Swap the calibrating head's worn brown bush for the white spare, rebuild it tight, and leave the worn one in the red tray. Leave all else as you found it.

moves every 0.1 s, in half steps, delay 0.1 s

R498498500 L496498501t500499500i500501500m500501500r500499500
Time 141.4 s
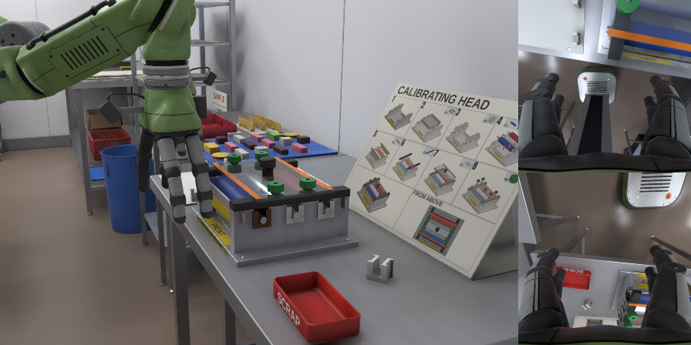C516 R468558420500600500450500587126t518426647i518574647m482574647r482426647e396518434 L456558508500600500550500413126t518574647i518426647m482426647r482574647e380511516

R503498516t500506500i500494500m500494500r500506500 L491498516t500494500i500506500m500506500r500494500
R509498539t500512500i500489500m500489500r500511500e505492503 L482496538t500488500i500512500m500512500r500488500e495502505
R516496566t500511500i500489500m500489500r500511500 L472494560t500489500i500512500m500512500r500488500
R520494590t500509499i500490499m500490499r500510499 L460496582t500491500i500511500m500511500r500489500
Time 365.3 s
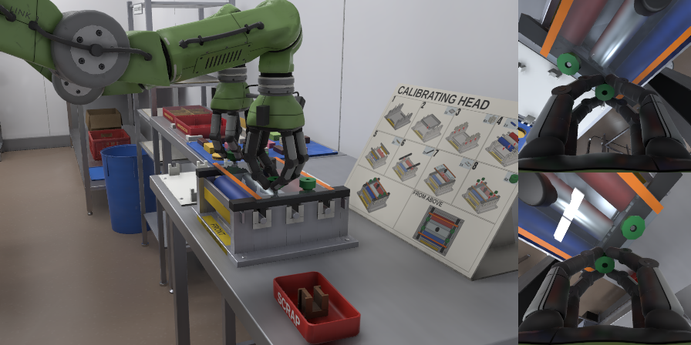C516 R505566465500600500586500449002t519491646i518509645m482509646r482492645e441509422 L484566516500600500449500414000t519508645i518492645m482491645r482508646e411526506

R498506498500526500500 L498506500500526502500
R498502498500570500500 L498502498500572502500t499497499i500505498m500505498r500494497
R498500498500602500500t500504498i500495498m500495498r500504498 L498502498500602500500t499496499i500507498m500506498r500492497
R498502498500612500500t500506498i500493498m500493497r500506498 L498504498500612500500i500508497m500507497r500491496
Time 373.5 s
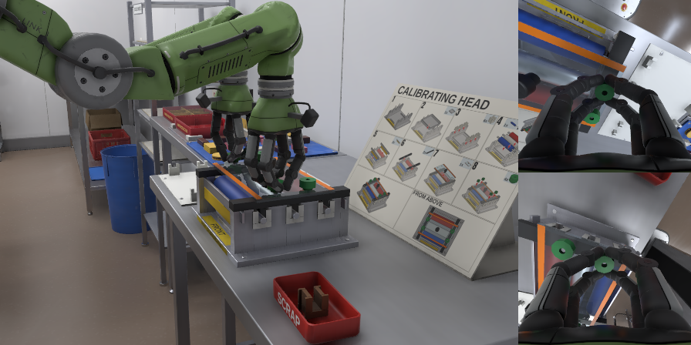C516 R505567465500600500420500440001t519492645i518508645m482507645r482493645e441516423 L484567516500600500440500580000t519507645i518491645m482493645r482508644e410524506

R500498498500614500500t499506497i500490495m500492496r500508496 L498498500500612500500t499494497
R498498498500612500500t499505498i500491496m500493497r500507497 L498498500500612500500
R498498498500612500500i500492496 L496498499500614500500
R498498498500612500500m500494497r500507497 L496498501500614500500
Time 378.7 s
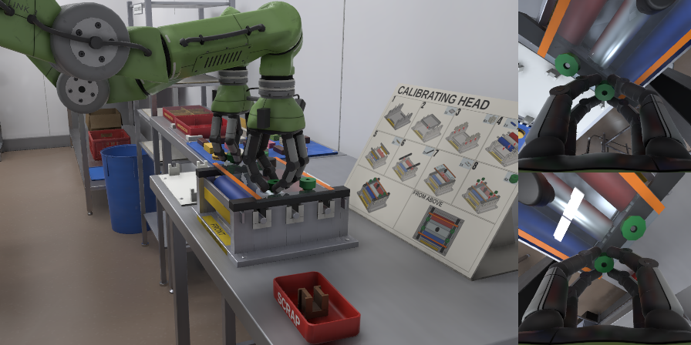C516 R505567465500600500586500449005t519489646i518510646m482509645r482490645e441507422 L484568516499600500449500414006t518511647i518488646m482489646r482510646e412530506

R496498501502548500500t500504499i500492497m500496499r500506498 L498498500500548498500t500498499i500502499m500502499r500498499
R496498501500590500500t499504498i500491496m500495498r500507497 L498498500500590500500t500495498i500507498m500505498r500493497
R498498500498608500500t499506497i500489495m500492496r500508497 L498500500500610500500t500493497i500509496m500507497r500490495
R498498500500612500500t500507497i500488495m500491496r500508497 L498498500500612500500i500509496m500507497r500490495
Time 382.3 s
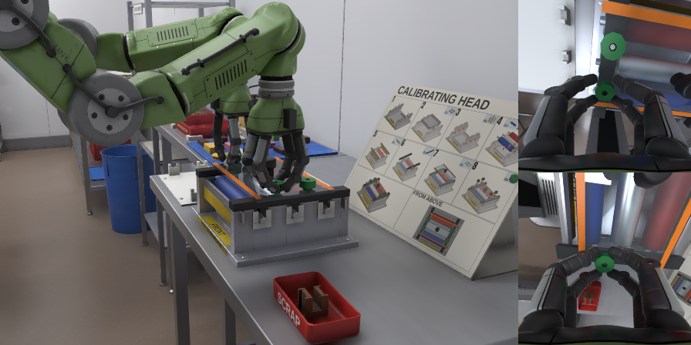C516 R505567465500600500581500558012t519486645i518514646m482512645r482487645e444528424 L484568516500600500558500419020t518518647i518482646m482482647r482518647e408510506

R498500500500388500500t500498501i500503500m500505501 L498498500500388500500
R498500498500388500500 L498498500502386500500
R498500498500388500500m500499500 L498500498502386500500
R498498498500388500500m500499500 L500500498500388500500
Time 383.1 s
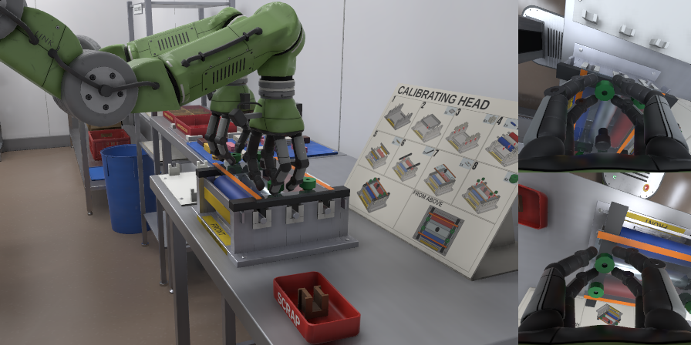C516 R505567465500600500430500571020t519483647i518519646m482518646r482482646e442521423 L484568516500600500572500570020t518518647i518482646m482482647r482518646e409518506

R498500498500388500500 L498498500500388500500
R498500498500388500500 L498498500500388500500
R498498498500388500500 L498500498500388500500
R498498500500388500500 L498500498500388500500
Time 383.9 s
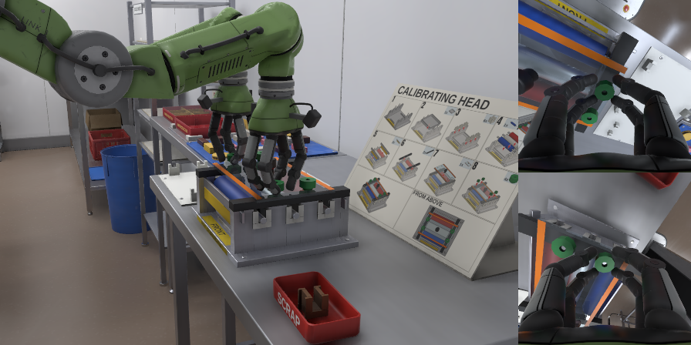C516 R505567465500600500440500420020t519483647i518519646m482518646r482482647e441515423 L484568516500600500420500561020t518518647i518482646m482482647r482518646e410525506

R498498498500388498500 L498498498500388500500
R500498500500388498500 L498500500500388500500
R498500498500388500500 L498498500500388500500
R498498500500386500500t500503500i500498500m500498500r500503500 L498498500500388500500t500496500i500502500m500503500r500497500
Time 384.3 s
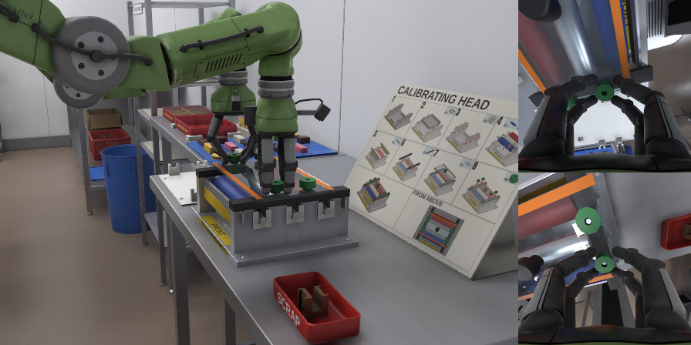C516 R505567465500600500521500402020t519483647i518519646m482518646r482482647e441511422 L484568516500600500402500479020t518518647i518482646m482482647r482518646e411528506

R498498498500386500500t500505500i500496500m500496500r500506500 L498500498500388500500t500494500i500504500m500505500r500495500
R498500498500396500500t500505500i500496500m500496500e500494500 L498500498500394500500t500494500i500504500m500505500
R498500498500436500500t500504500i500495500m500496500r500505500 L498498500502434500500t500496500i500504500m500505500r500495500e504504499
R498498500500478500500i500495500m500496500 Li500504500m500504500r500496500
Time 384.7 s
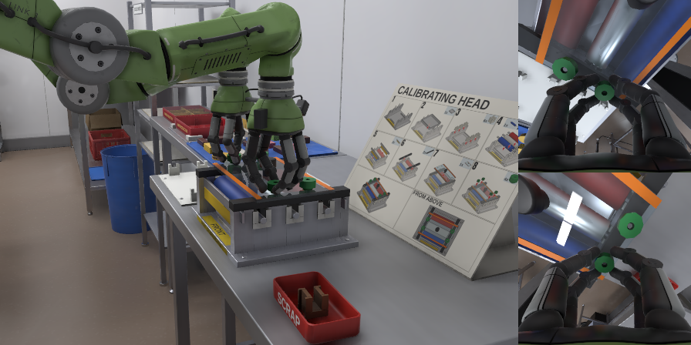C516 R505568465500600500584500446011t519487647i518515646m482514646r482487647e440508422 L484568516499600500446500416011t518512647i518485646m482486647r482514647e412531507

Rt500502499i500498499m500498499r500503498 L498498498500498498500t500496498i500503499m500504498r500497499
Rt500506497i500493497m500492497r500509496 Lt500493497i500507497m500508496r500493497
Rt500509496i500488495m500488495r500514494 L498498500t501499499i500502500m500501500r500499500
R498498498500508500500t500509496i500487495m500488495r500514494 L500498500500508500500t500499499i500500501m500501500
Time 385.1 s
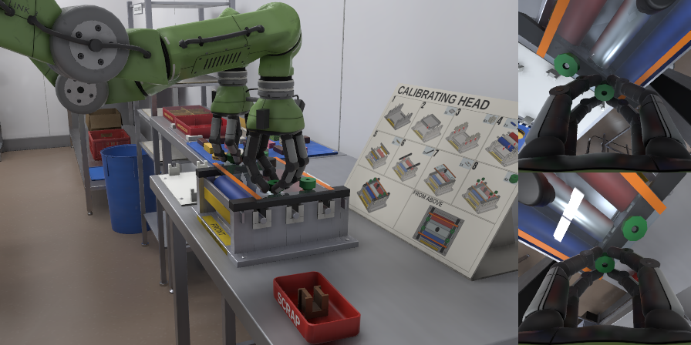C516 R505567465500600500586500449003t519491645i518511645m482510645r482491645e441507422 L484568516500600500449500414005t518510646i518489645m482490646r482509645e412531506

R498498498500548500500 L498498500500548500500t500495498i500505498m500506498r500495498
R500498498500590500500r500511495 L498498498500590500500t500491496i500511495m500512495r500488495
R500496498500608500500i500491496 L498498498500610500500t500494498i500509496m500508497r500490496
R498496498500612500500 L498498500500614500500i500509496m500507497r500491496
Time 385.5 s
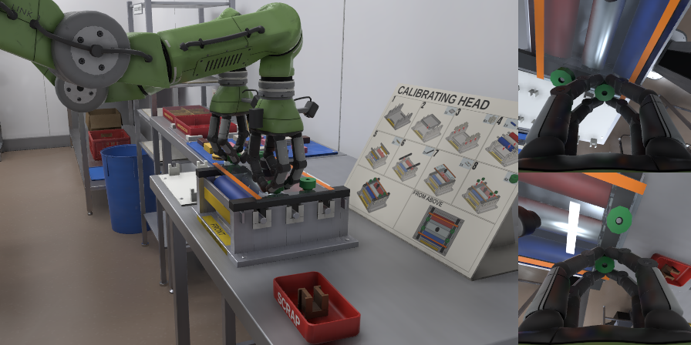C516 R505568465500600500555500416000t519492645i518508645m482508645r482494645e441509422 L484568516500600500416500445002t519508645i518490645m482493645r482508645e412530506

R498498498500614498500t499506498m500491497r500510496 L498498498500612500500t499495498m500507496e496480501
R498498498500614498500i500493497m500492497r500509496 L498496498500612500500i500508497m500506497r500493497
R498496500500612500500t499504499i500494498m500493497r500507497 L498496498500612500500t499497499i500506498m500504498r500495498
R498496500500612500500t499503499i500496499m500494498r500505498 L498498498500612500500t500498500i500504499m500503499r500497499
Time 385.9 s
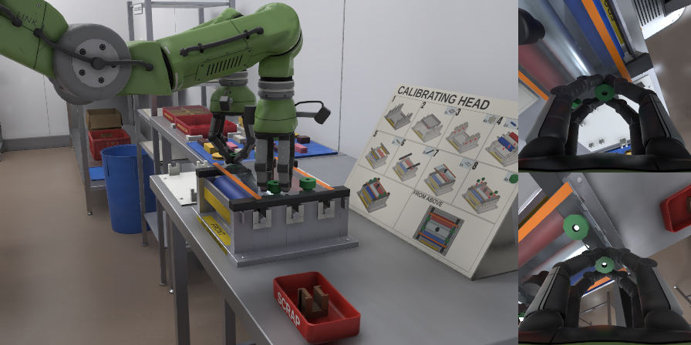C516 R505568465500600500472500404000t519493645i518507645m482508645r482494645e441513422 L484568516500600500404500528001t519507645i518490645m482493645r482507645e411526506

R498498498500614500500t499501500i500498499m500496499r500503499 L498498498500614500500t500499500i500503499m500501500r500498500
R498498498500614500500t499500500i500499500m500498500r500501500 L498498498500614500500t499500500i500502499r500499500
R498498498500612500500t499500500i500501500r500501500 L498498498500612500500t499500500m500500501r500499500
R498498498500612500500t499499500m500499500r500500499 L496498499500612500500i500501500m500499500r500500499
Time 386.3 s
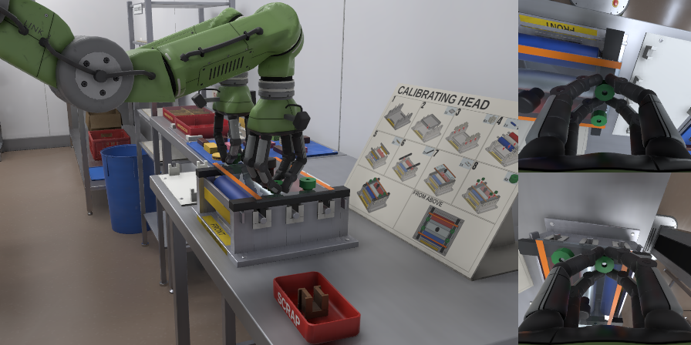C516 R505567465500600501409500459000t519493646i518508645m482509646r482493646e441517423 L484568516500600500459500591003t519508646i518489646m482493645r482508646e410524506

R498498498500614500500i500501500r500499500 L496498501500612500500t499500500r500501500
R498498498498612500500i500502500m500499500 L498498500500612500500t500501500i500501500m500499500
R498498498498612500500i500502501m500500499 L498498500500614500500m500498500
R498498498500612500500m500501500r500501500 L496498499500614500500e496478501
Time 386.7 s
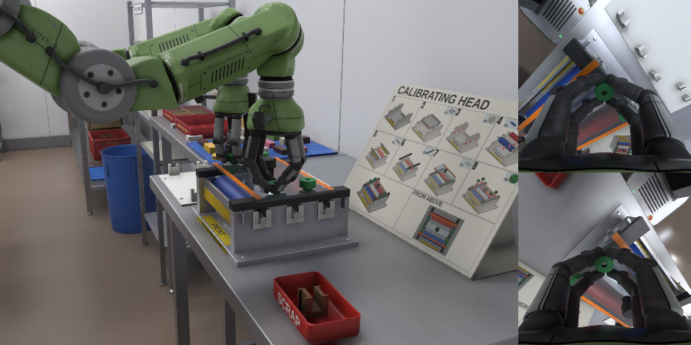C516 R505567465500600500409500542001t519491646i518509645m482509646r482492646e442520423 L484568516500600500542500591004t519508646i518488646m482492646r482509646e409521506

R498500498500612500500 L496498501500612500500
R498500498500614500500t500501500m500499500 L498498500500612500500i500501499
R498498498500614500500t499500500r500498500 L498500500500612500500i500502499m500501500r500499500
R498498498500612500500m500499500 L496500501500612498500t499500500i500503499r500498499
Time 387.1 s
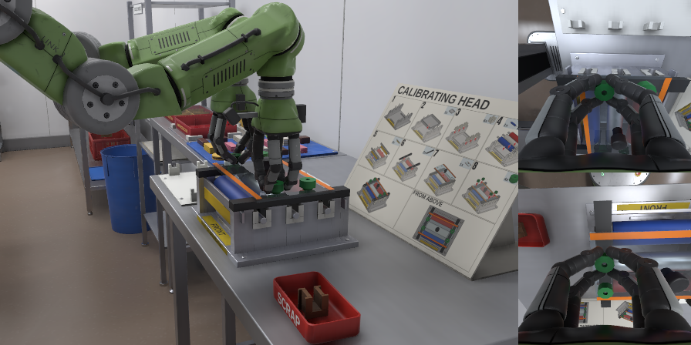C516 R505567465500600500473500596002t519491646i518510646m482511646r482494646e442524424 L484568516499600500596501527004t519509646i518488646m482491645r482510646e409516506

R498500498500612500500t500499500 L496498501500612498500t499499500i500504499m500503500r500496499
R498500498500612500500i500501500 L498498500500612500500i500504499
R498498498500612500500r500498501 L498500500500614500500r500497499
R498498498500614500500t499501500i500499499m500498499r500499500 L498500500500614500500m500500499
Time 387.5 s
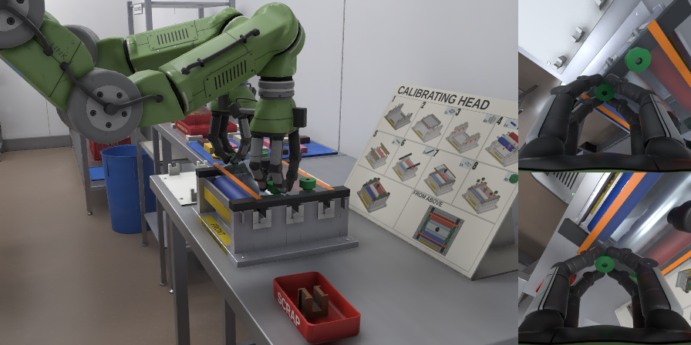C516 R505568465500600500555500584003t519491646i518510646m482511646r482493645e443527424 L484568516500600500584500445003t519508646i518490646m482492646r482509646e408513506

R498500500500614500500i500498499m500496498r500501499 L498498500500612500500t500500499i500501500r500498500
R498500500500612500500t499502499i500497499m500495498r500502499 L498498498500612500500m500499500r500499500
R498498498500612500500m500496499 L498500498500612500500t500501500
R498498498500604500500m500497499r500501500 L498498500500606500500i500501500e500480500
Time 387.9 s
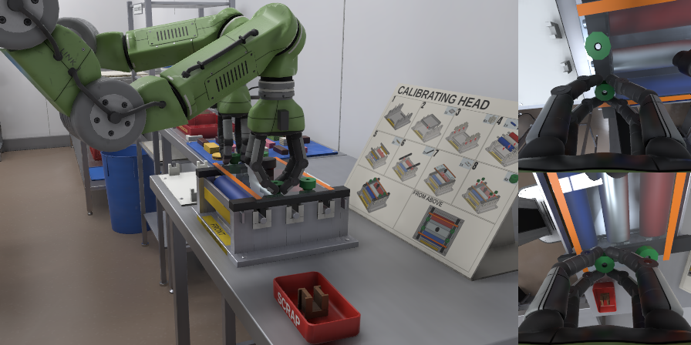C516 R505568465500600500599500513002t519491646i518509645m482509646r482493645e444530425 L484568516500600500513500401003t519509645i518490646m482492645r482510647e408510506

R498498500500564500500t500499500i500501500m500500499r500498501 L498498500500566500500t500503501i500499500m500497501r500501500
R498498498500514500500t500494501i500506501m500505501r500493502 L498500498500514500500t500506501i500495500m500493501r500505500
R498498498500456500500t500492501i500509501m500508501r500489501 L498498498500456500500t499508501i500492500m500490501r500508500
R498498500500414500500t500492501i500509501m500508501r500489501e495484497 L498498500500412498500t499507500m500491501r500508500
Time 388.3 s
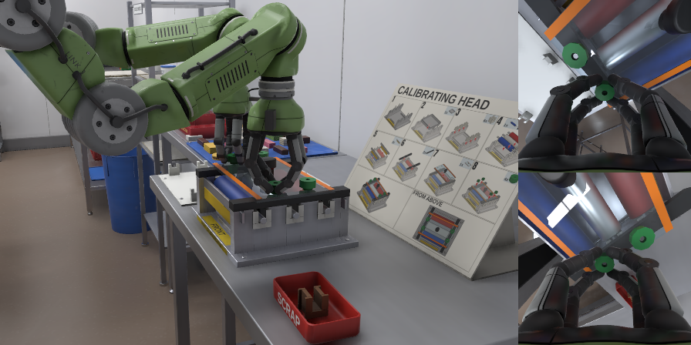C516 R505568465500600500598500480007t519488646i518511646m482511646r482490646e445531425 L484568516500600501480501402009t519513647i518488646m482489646r482512646e408507506

R496500501500396500500t500495500 L498500500500394498500
R498500498500390500500t500498500i500502500r500497500 L498500498500390500500t500501500m500498500r500502500
R498498498502390500500 L498498498500390500500
R498498500502392500500 L500498500500390500500
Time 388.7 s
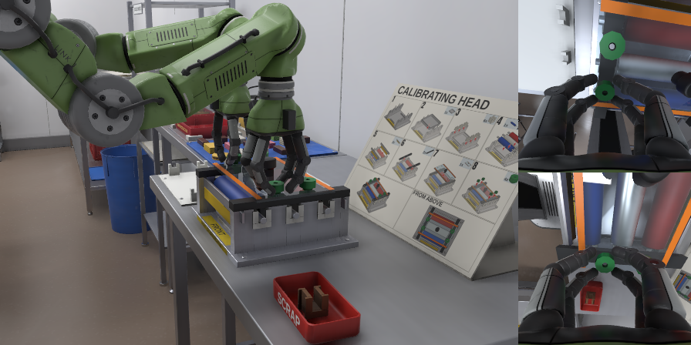C516 R505568465500600500583500556021t519482647i518518646m482518647r482482646e444528424 L484568516500600500556500417020t518518647i518482646m482482647r482518647e408510506

R500498500500392500500 L498500500500390500500
R498498498500392500500 L498498500500390500500
R498498500500392500500 L498498498500392500500
R498500500500392498500 L498498498502392500500
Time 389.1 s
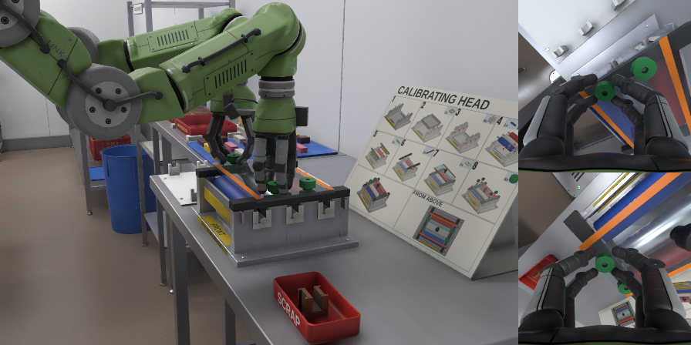C516 R505568465500600500515500599020t519482647i518518646m482518647r482481646e443526424 L484568516500600500599500487020t518518647i518482646m482482647r482518647e408514506

R498500498500390500500 L498500498502390500500
R498500498500390500500e495478497 L498500498500390500500
R498498498500392500500 L500498500500390500500
R498498500500392500500 L498498500500390500500
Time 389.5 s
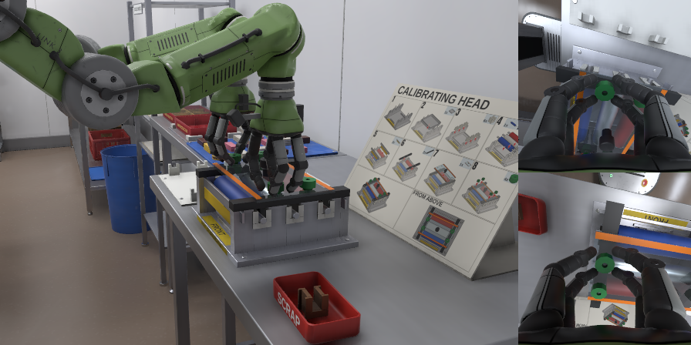C516 R505568465500600500436500577020t519482647i518518646m482518647r482481646e442522423 L484568516500600500576500565020t518518647i518482646m482482647r482518647e409518506

R498498500500392500500 L498498500500392500500
R498498498500392500500 L498500498500390500500
R498498498502392500500 L498500498500390500500
R498500498502390500500 L498500498500392500500
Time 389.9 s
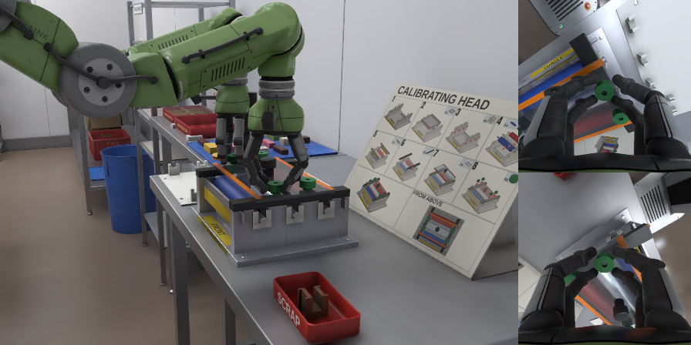C516 R505568465500600500400500506020t519482647i518518646m482518647r482481646e442519423 L484568516500600500503500600020t518518647i518482646m482482647r482518647e409521506

R498498500500390498500 L498498500500392500500
R498498500500392498500 L498498500500390500500
R498500498500392500500 L498500500500390500500
R498500498500392500500 L500498500500390500500
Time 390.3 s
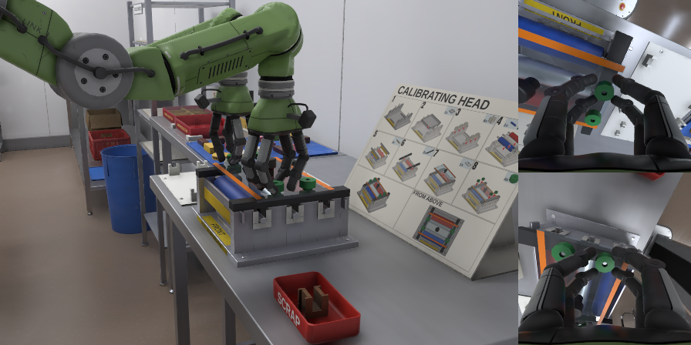C516 R505567465500600500429500430020t519482647i518518646m482518647r482481646e441516423 L484568516500600500428500569020t518518647i518482646m482482647r482518647e410525506

R498498500500392500500 L498498498500390500500
R498498498500390500500t500503500i500498500m500497500r500502500 L498500498502390500500t500497500i500502500m500503500r500497500
R498498498502390500500t500505500i500496500m500495500r500504500 L498500498500392500500t500495500i500504500m500505500r500495500
R498498500502400500500t500505500i500496500r500504500 L498498500500400500500t500495500i500504500
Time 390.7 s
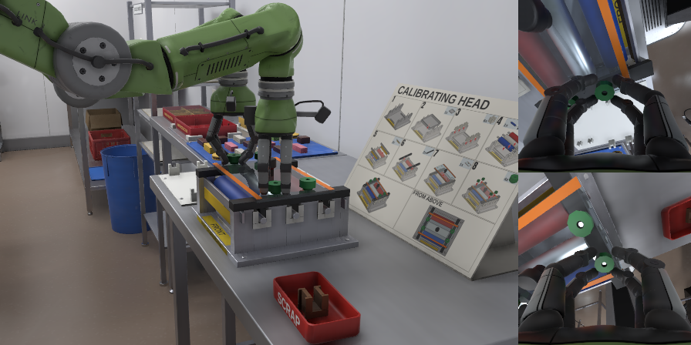C516 R505568465500600500504500400018t519483647i518517646m482517647r482482646e441512423 L484568516500600500400500492018t518516647i518483646m482483647r482517647e411528506

R498500500500438500500t500505500i500496500m500495500r500504500e500484500 L498498500500438500500t500495500i500504500m500505500r500495500
Ri500496500m500496500r500504500 L498498498500478498500i500504500m500504500r500496500
R498498498t500501500i500499500m500498500r500501500 Lt500497499i500503499m500504499r500496499
Rt500505498i500494498m500493497r500506498 L498500500t500494497i500509497m500509496r500491496
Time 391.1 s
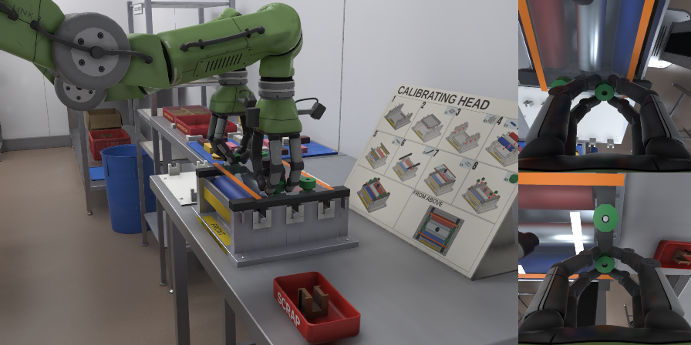C516 R505568465500600500541500409008t519489647i518513646m482512647r482487646e441509422 L484568516500600500411500455008t518511647i518487646m482488647r482511647e411529506

R498498498500508500500t500501500i500498500m500499500r500502500 L498500500500508500500t500490496i500513495m500514494r500487494
R498500498500546500500t500503499i500496499m500496499r500504499 L498498500500546500500t500492497i500510496m500512495r500490496
R498498500500588500500t500506497i500493497m500493497r500507497 L498498500500588500500i500509496e498482500
R498498500500606500500t500508496i500492496m500490495r500508496 L498498498500608500500t500495498i500507497m500507497r500493497
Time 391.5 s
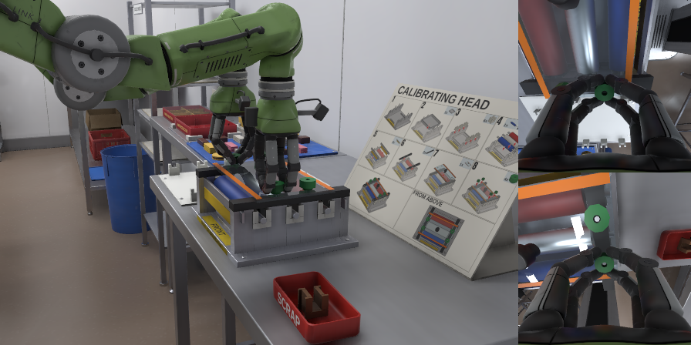C516 R505568465500600500518500402004t519489647i518510646m482509646r482490646e441510422 L484568516500600500402500478001t519508646i518491645m482492645r482508645e411529506

R498498500500608498500t500507497i500493497m500491496r500507497 L498498498500610500500t500496498i500505498m500504498r500495498
R498498498500608498500i500493497m500491496 L498498498500610500500t500498499i500503499m500502499r500497499
R498496498500610500500t499508497i500490496m500488495r500509496 L498498498500612500500t499499499i500502499m500501499r500498499
R498496500500610500500 L498498498500612500500i500502499r500499500
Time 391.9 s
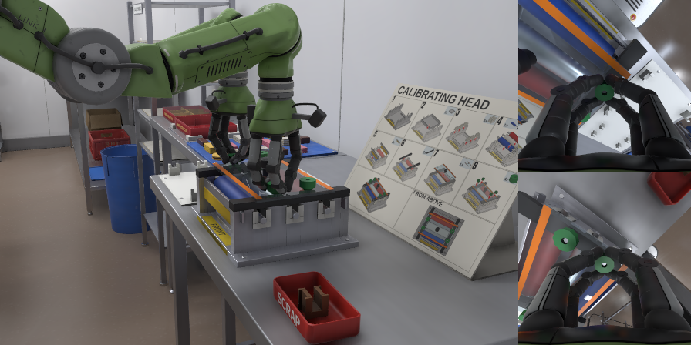C516 R505568465500600500440500420001t519491646i518508645m482508645r482492645e441514422 L484568516500600500419500558002t519508646i518490645m482491645r482508645e410525506

R498498500500610500500m500489496 L498498498500610500500m500501500
R498496498500608500500t500506497i500493497m500491496r500507497 L498498498500610500500t500497499i500506497m500505498r500495498
R498498498500608500500t500505498i500494498m500493497r500505498 L498498500500610500500t500494498i500509496m500507497r500492496
R498498498500610500500t500504498i500496498m500495497r500504498 L498498498500610500500r500492496
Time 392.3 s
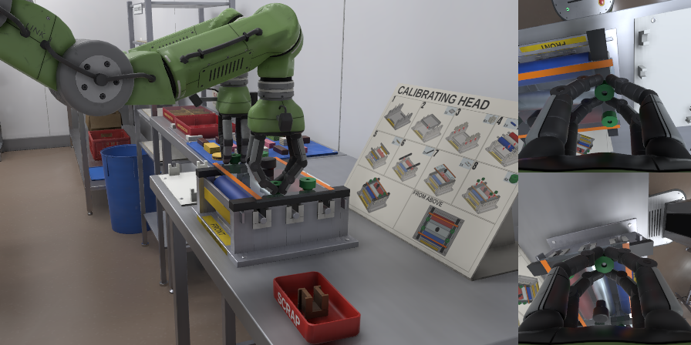C516 R505568465500600500400500491000t519491646i518508645m482507645r482492645e441518423 L484568516499600500490500599002t519508646i518490645m482491645r482508645e410523506

R498498498500610500500t499503499i500497499m500496498r500503499 L498498498500610500500t499495498i500508497r500493497e496478499
R500498498500608500500i500498499r500502499 L498496498500610500500t499497498i500507497m500505498r500495498
R498498498500608500500 L496496501500610498500t499498499i500505498m500504499
R498498498500610500500 L498498500500610498500m500503499r500496499
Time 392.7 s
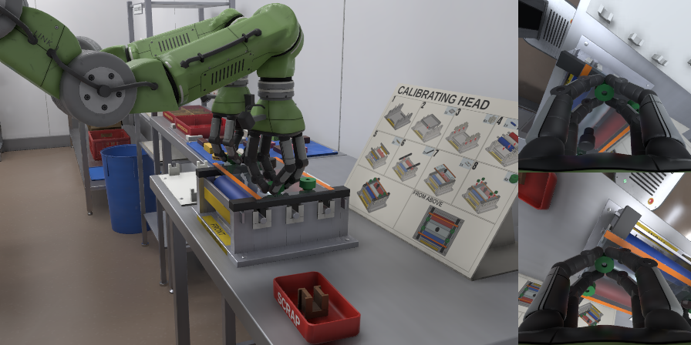C516 R505568465500600500426500567001t519491646i518509645m482509646r482492645e442521423 L484568516499600500567500574001t519508645i518491645m482492645r482508645e409518506

R498498498500610500500m500495499 L498498498500610500500
R498498498500608500500r500502500 L498496500500610500500m501504498
R498498498500608500500i500498499m500496499 L498498500500610500500
R498498498500608500500t500502500r500501500 L498498500500610500500m501503499
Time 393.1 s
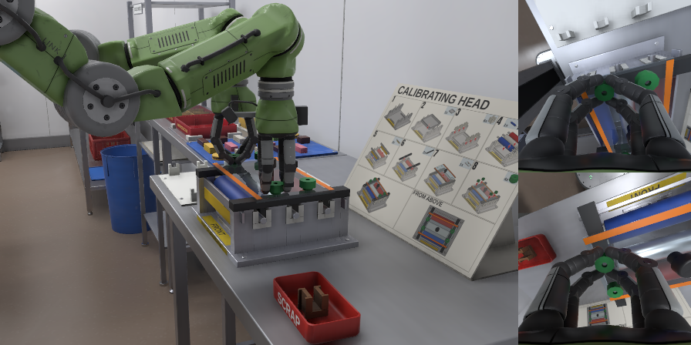C516 R505568465500600500500500600001t519491646i518509645m482509646r482492645e442525424 L484568516500600500600500499002t519508646i518490645m482492645r482508645e408515506

R498498498500610500500i500499500m500497499r500500499 L498498500500612500500t500499499i501504498m501502499r501496498
R498498498500610500500t500501500i500499500m500498499r500499500 L498498500500612498500t500499499i500503499m500502499r500496498
R498498498500608500500t499500499 L498496500500610498500m500501500r500496499
R498498500502608500500i500501500m500498499 L498496500500610500500t499501501
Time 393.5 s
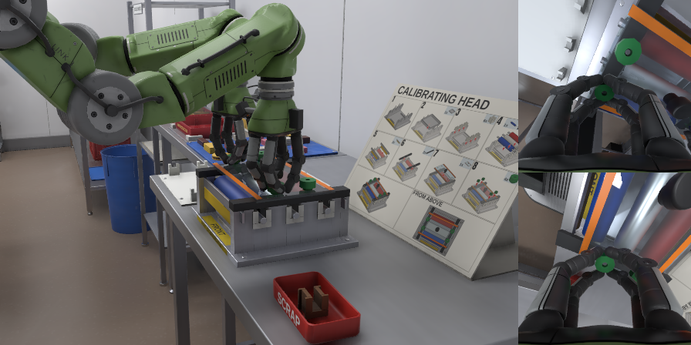C516 R505568465500600500574500567001t519491647i518508645m482510646r482492645e443528424 L484569516500600500566500425000t519505644i518490645m482496644r482509645e408512506

R498498500502610500500i500502501 L500496500500612500500t499501501i500504499m500498501
R498498498500610500500m500499499 L500496500500612500500i500503500m500495502e500478500
R498496498500602500500t500502500i500504502m500497500 L500496500500604498500t499504502i500504499r500496499
R500496498500566500500t500501500i500502501m500498500r500498501 L500496500500564500500t499506502i500501499m500491503r500498499
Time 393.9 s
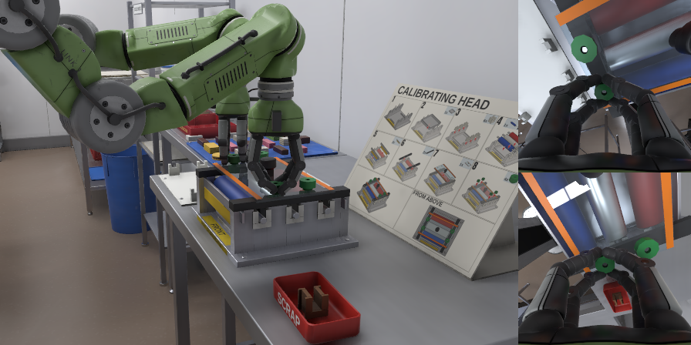C516 R505568465500600500600500493000t518490646i518504644m482511646r482495644e444531425 L484568516500600500489500401000t520503644i518489646m482500643r482511647e408508506

R500498498500518500500t500499500i500501500m500499500r500498500 L498498500500516500500t499512503i500497500m500486504r500503500
R498498498500460500500i500503500m500501499r500497500 L500498500500456500500t499515503i500494500m500482504r500506499
R498498498500414500500t500501500i500501500m500499500r500499500 L500498500500410500500t499508504i500502501m500489505r500498500
R500498498500394500500m500499500r500501500 L500498500502390500500t499501501i500501500m500494503r500498500
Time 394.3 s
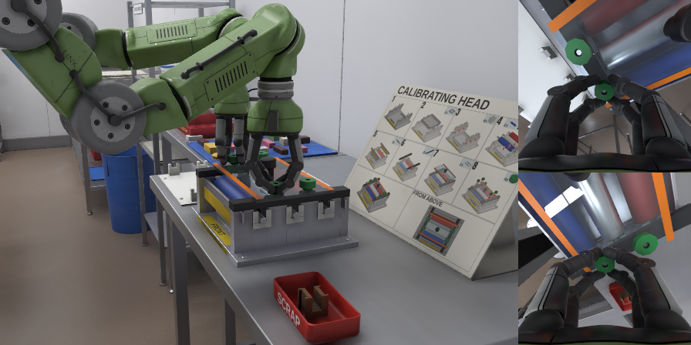C516 R505568465500600500600500499001t518489646i518507645m482511646r482493644e444531425 L484568516500600500495500400013t520514646i518485646m482492644r482515646e408508506

R500498498500396500500t500501500i500497499e497482496 L500500500500392500500t499493498i500508497m500508498r500490497
R498498498500434500500i500495498r500504499 L498498498500434500500t499489495i500513494m500515493r500486494
Ri500494498r500505498 L498498498500478500500t499488495i500515494m500518492r500484493
Ri500492497r500506498 L498498498r500486494
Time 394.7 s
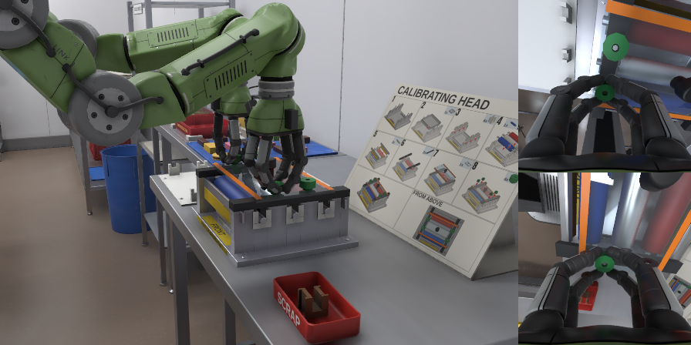C516 R505568465500600500583500556004t519490646i518510646m482509647r482491646e443528424 L484568516500600500553500416000t519508645i518493644m482492646r482509645e408511506

R498500498500500500500t500501499i500491496r500507497 Lt500496499i500505499m500511496r500492497
Ri500490496r500507497 Li500503498m500509496r500494497
Ri500489496r500508497 Lt500498499i500502499m500508497r500495498
Rt499500500i500489496r500508497 Lt499499499i500500499m500506497r500497498
Ri500488495r500509496 L500496498i500499500m500505498r500498499
Ri500487494 Lt499500500
Ri500487494m500501500r500510496 Lt500498499i500502499m500507497r500495498
Ri500486493r500510495 Lt500496498i500504498m500509496r500493497
R498498498i500486493r500511495 Li500504499
R498498498500524500500i500485493 L498496498500524500500
